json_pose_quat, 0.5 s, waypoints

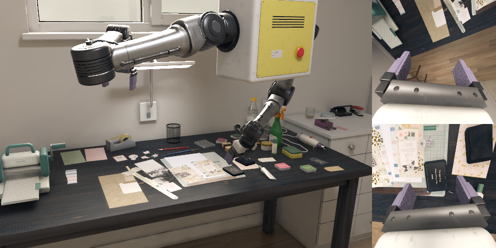R 211 -96 80, 53 -3 -85, -6 -100 0, 90. L 318 408 442, 9 0 -100, -74 -67 -7, 94. Base. Camera -870 953 670, 78 -56 -28, -58 -82 1
{"right": {"position": [0.211, -0.096, 0.080], "rotation": [0.009, 0.961, -0.028, 0.276], "gripper": 0.090}, "left": {"position": [0.318, 0.408, 0.442], "rotation": [0.017, -0.913, 0.406, -0.043], "gripper": 0.094}, "base": [0.000, 0.000, 0.000]}

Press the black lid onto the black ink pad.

{"right": {"position": [0.222, -0.098, 0.068], "rotation": [0.012, 0.960, -0.040, 0.275]}, "left": {"position": [0.319, 0.408, 0.442]}}
